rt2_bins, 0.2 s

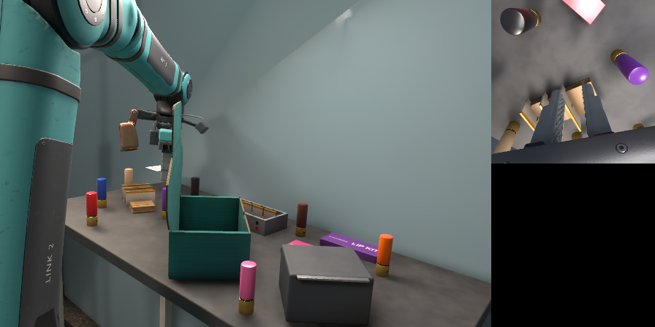R 597 400 92, -6 3 -100, -58 -82 1, 22. Base. Camera -28 -395 329, 75 63 -19, 65 -76 6

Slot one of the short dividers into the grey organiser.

0 108 147 123 128 126 146 204 128 128 128
